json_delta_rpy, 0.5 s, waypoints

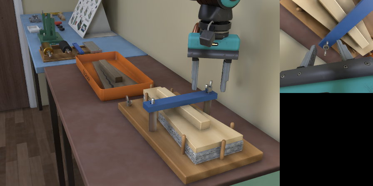R 747 202 109, -1 0 -100, -90 44 0, 56. Camera 389 -408 389, 27 88 -40, 96 -29 0

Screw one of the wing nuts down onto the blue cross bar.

{"arm": {"position": {"x": -40.8, "y": -11.2, "z": 5.2}, "rotation": {"roll": 0.0, "pitch": -0.2, "yaw": 4.4}}}
